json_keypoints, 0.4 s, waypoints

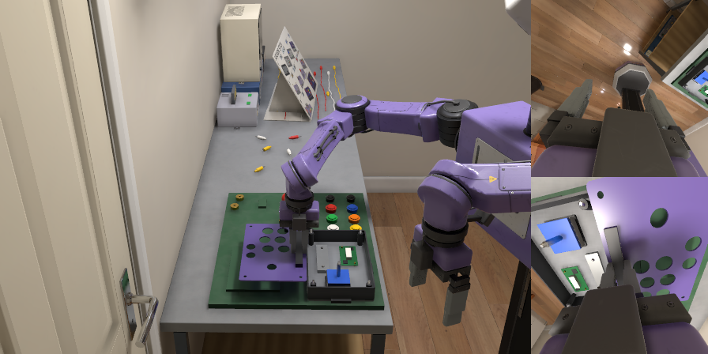R 490 -251 89, 0 0 -100, 93 -36 0, 17. L 440 242 307, 0 0 -100, 0 -100 0, 94. Base. Camera 939 897 982, -27 -83 -49, -95 32 -2
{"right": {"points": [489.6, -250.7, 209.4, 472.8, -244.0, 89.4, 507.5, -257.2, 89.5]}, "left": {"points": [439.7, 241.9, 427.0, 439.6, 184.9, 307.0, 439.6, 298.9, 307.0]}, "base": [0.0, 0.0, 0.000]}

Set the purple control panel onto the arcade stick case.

{"right": {"points": [369.7, -206.2, 250.4, 360.1, -202.6, 130.4, 378.8, -209.7, 130.4]}, "left": {"points": [439.2, 241.9, 427.1, 439.2, 184.9, 307.1, 439.2, 298.9, 307.1]}, "base": [-0.2, 0.0, 0.000]}
